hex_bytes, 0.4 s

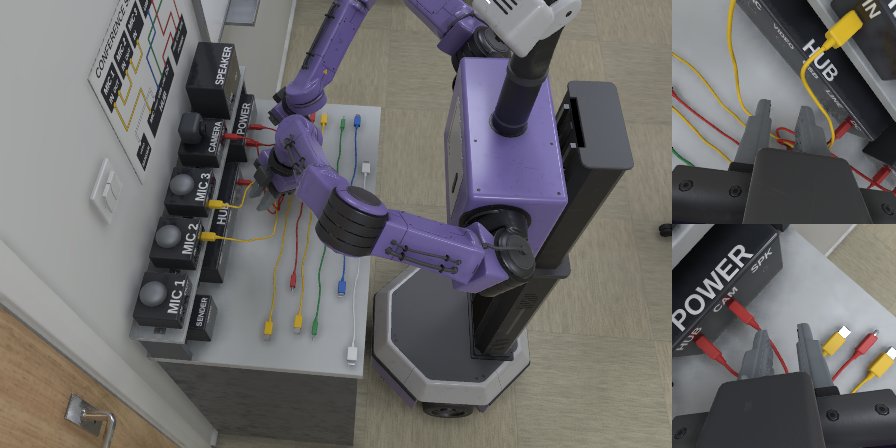R -158 1183 1012, -39 82 42, 69 -5 73, 26. L -182 1127 724, -47 88 -12, -52 -16 84, 26. Base. Camera 1271, -1 86 51, 100 1 0

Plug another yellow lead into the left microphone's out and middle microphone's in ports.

7A887B7C2600858AD0B9A9534F7951A1B86A552B9A800800800
